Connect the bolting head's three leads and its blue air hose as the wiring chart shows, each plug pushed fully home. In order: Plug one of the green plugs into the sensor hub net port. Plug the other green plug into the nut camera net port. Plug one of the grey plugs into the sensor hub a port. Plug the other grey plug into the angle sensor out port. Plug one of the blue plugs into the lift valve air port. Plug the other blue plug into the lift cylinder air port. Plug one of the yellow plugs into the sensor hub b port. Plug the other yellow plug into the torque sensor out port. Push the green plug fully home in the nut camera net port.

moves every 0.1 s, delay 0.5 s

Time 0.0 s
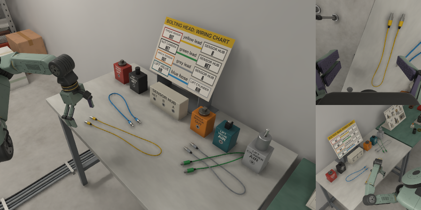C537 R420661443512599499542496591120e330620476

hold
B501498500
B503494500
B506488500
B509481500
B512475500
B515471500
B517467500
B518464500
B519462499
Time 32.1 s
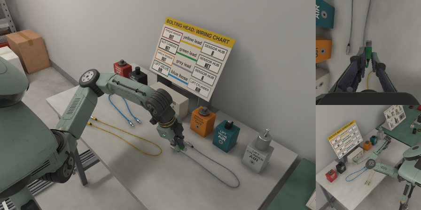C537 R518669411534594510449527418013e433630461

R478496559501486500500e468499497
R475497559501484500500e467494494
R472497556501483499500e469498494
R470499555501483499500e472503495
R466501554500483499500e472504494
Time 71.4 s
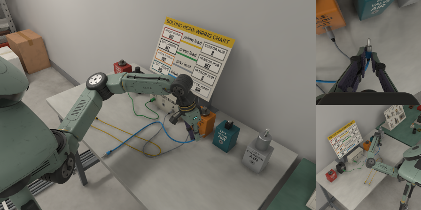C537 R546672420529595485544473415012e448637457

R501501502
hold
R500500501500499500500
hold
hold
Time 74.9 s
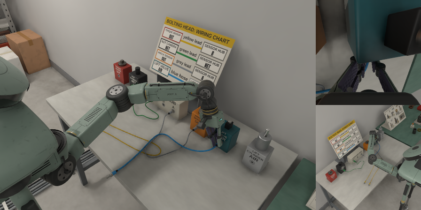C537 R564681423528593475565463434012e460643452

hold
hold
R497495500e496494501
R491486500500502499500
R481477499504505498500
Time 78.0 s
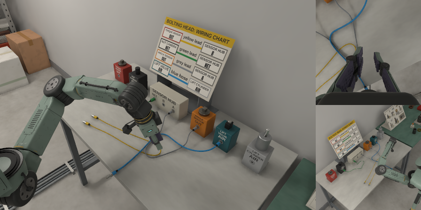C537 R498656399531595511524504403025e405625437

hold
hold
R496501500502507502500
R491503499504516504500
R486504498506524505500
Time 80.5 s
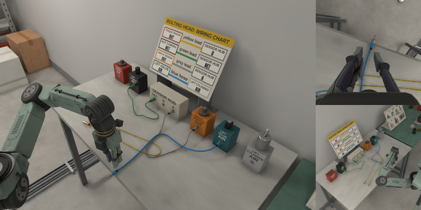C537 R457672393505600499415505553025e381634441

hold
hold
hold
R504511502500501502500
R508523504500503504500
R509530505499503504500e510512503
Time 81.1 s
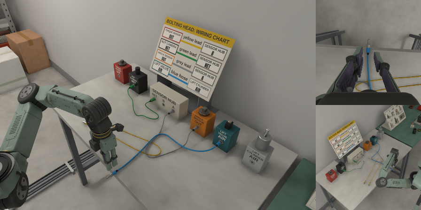C537 R453674393503600498429504571025e378635441

R507531505500502503500e507512503
R504527503e505511502
R502520500500500500500e500508502
R500510500e499506501
Re499502500
hold
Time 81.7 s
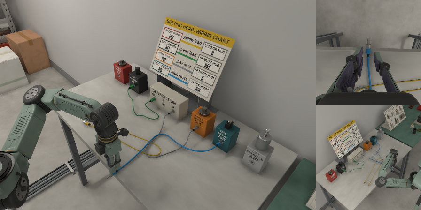C537 R456684395497600497432501573025e382640442

hold
R500500500500500500474
hold
hold
hold
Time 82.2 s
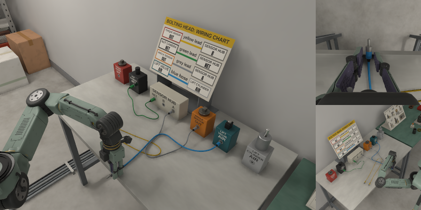C537 R457691395497600497432500573025e382642443

hold
hold
hold
hold
R500498500
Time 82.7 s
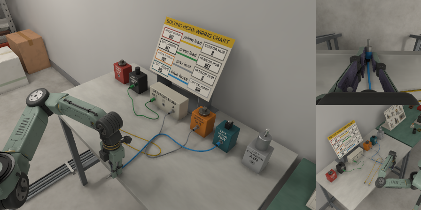C537 R457691395497600497432500573013e382642443

R500489500
R500478499
R504465495501496498500e503478495
R509456490502491495500e505471493
R517456480503484490500e508467490
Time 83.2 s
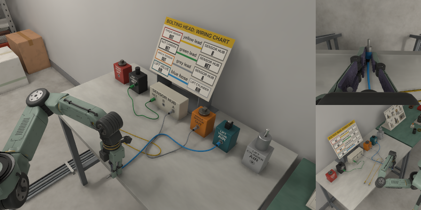C537 R457691395497600497432500573012e382642443

R524461472503477486500e510464487
R526466469501476484500e516475489
R523471471500478485500e520488493
R518478478499483487500e520497496
R513484485499488491500e517502499
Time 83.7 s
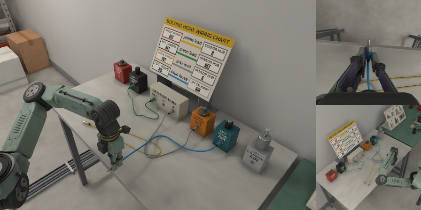C537 R460674392503600499425503566012e384634441

R506493493499494496500e510503500
R502498498e503502501
hold
hold
hold
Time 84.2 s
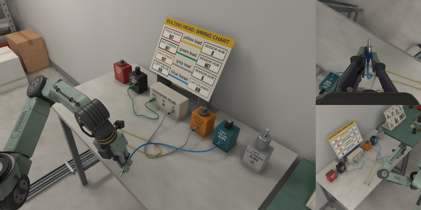C537 R472657377528596507409525532012e395623436

hold
hold
R501501501
hold
R500500500
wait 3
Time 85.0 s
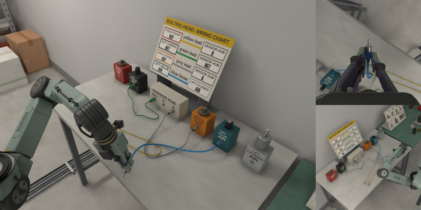C537 R473657376529595507408526530012e396623436

hold
B504500499
B515499496
B529497491
R502502502500500500500 B543496487
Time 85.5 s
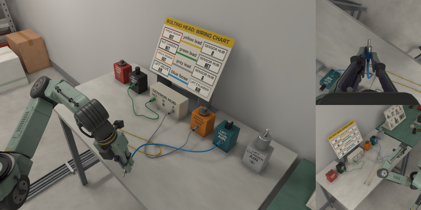C537 R473657376529595507408526530012e396623436

B552496485
B556495484
B555495484
B550495485
B540497488
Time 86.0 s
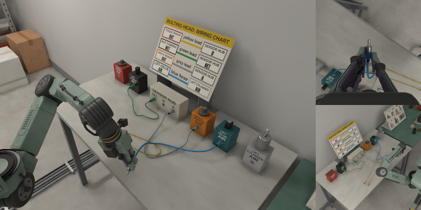C537 R478656379530595507409526532012e402623439

B527498492
B511499496
hold
hold
hold
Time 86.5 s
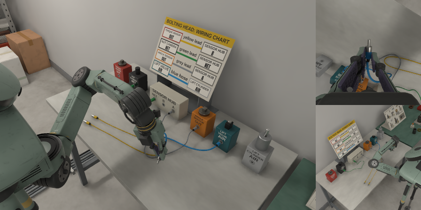C537 R507657391530595505411526537012e436623457

hold
R500500500
hold
hold
R507501499498493500500
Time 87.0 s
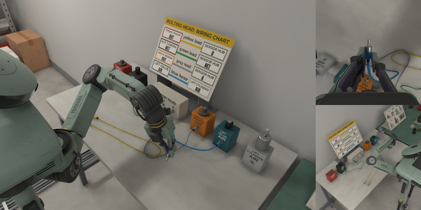C537 R510657392530595505411526538012e438623458

R515503499495484499500
R523504498492476498500e518506497
R528505497490470497500e522507496
R532506497488466497500e523504493
R534506497488464497500e527509493
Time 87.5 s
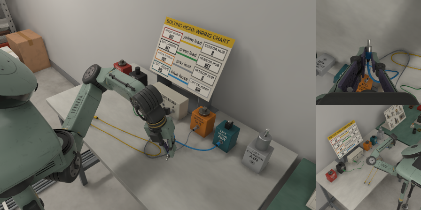C537 R511657392530595505410527534012e439623458

R534506497487463498500e525506492
R535507497487463498500e520499490
R535507497486463498500e517498490
R535508497485464498500e522511492
R536509498484464499500e526520493
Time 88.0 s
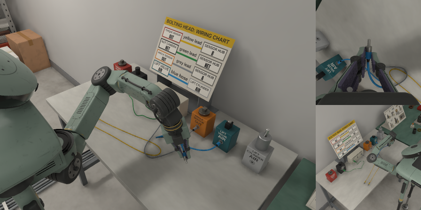C537 R525659391530595503407531481012e448624455

R536511497484465500500
R536511497483465501500
R535510498482466502500
R535512499482466503500e516511491
R535512499482467503500e516510490
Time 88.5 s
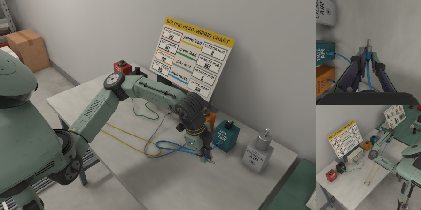C537 R546664389531595499449515415012e464629449

R535512499482467505500e516511489
R535513499482468506500
R535515502483470506500
R532519506486473505500
R523518509492482503500
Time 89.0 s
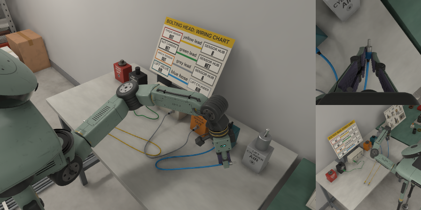C537 R566671388529595486512482402012e475636443

R515515510496490502500
R507509506
R502503502
hold
hold
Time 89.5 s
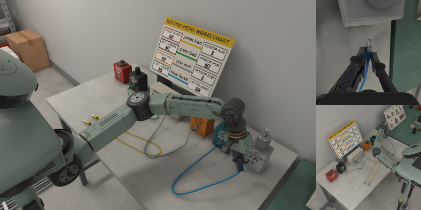C537 R583680390528593476559463429012e484644437

hold
hold
hold
R499499499
hold
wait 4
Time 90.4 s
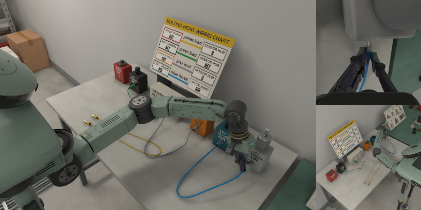C537 R585682391528593475562463431012e485645436

R501500501500498500500
R503500503500495500500
R504500503500495500500
R503500503500497500500
R503500504
R504500504e501497498
R504500503
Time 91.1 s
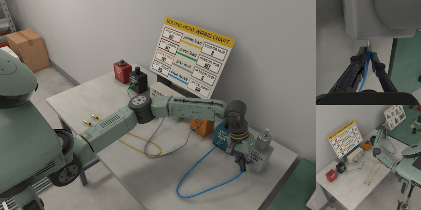C537 R585682391529593476564463433012e485645436

R504499503
R504500504
R505500504
R506500505
R506500505
